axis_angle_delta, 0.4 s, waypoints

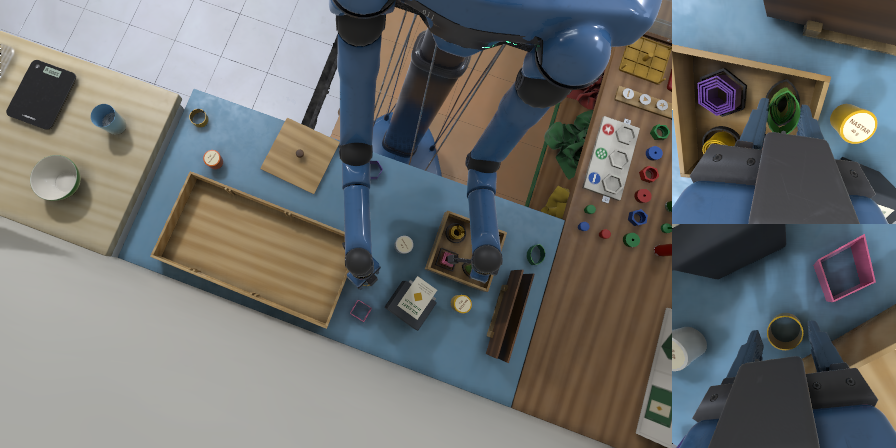R 599 28 48, 12 23 -97, 89 -45 0, 63. L 447 358 68, 0 26 -96, 100 0 0, 41. Base. Camera 655 -63 1371, -14 -5 -99, -35 94 0

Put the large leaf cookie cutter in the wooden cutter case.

right position: 0.0 0.0 -1.9; rotation: 0.51 -0.82 -0.28 0.1
left position: -0.1 0.0 -2.8; rotation: -0.35 -0.62 -0.70 0.2; gripper: 3.2
base: 0.0 0.0 0.0
